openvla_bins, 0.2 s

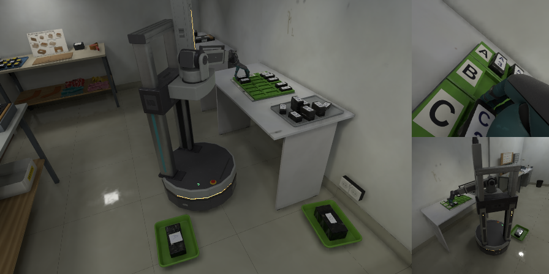R 306 -518 2131, 7 82 57, 96 -21 18, 87, tips 15 -4 122, 21 99 121, 4 98 123, -13 98 120, -28 94 102. Base. Camera 1587, -8 -82 -57

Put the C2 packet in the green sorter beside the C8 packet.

128 131 130 128 128 128 196 128 128 128 128 128 128 128 128 128 128 128 128 128 128 128 128 128 128
